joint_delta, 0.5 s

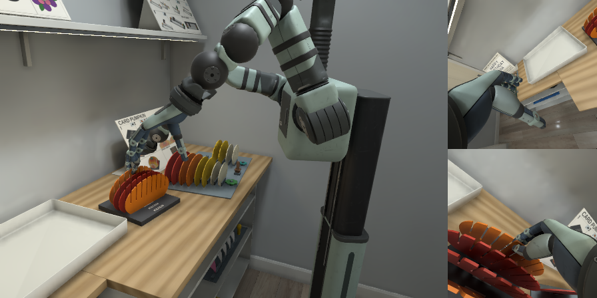R joints 109 -11 11 73 30 1 38, 656 -143 137, 14 7 -99, 83 -55 8, 0, tips 14 33 104, 21 43 106, 5 45 105, -8 36 47. L joints 154 -13 -58 122 -55 -10 -15, 440 351 385, 0 0 -100, -100 0 0, 81, tips 13 10 103, 18 -89 104, 3 -89 105, -11 -90 102. Torso joints 817. Base. Camera 307 961 607, 0 -95 -31, -100 -2 4

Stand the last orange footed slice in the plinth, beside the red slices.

R494499499495500501500500t504515494i496490496m499494497r500500500 B500500500
